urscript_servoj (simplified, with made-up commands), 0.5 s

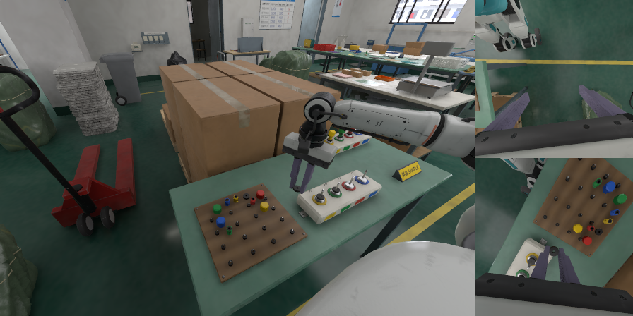R joints 75 86 -74 110 -90 91 -81, 372 -447 110, 0 0 -100, 97 25 0, 23. L joints 141 60 -124 101 -65 97 -144, 417 342 281, 0 0 -100, 0 100 0, 128. Torso joints 351. Base. Camera 141 -50 528, 66 -46 -59, -58 -82 0
right: servoj([1.3073, 1.5075, -1.2922, 1.9189, -1.5776, 1.5879, -1.4192])
right: rq_move(210)
left: servoj([2.4571, 1.0440, -2.1572, 1.7679, -1.1291, 1.6975, -2.5162])
left: rq_move(0)
set_torso([0.351])
set_base([0.000, 0.000, 0.0000])

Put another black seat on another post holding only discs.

right: servoj([1.2691, 1.6775, -1.2685, 1.7107, -1.5396, 1.5695, -1.7896])
right: rq_move(220)
set_base([0.000, 0.000, 0.0002])
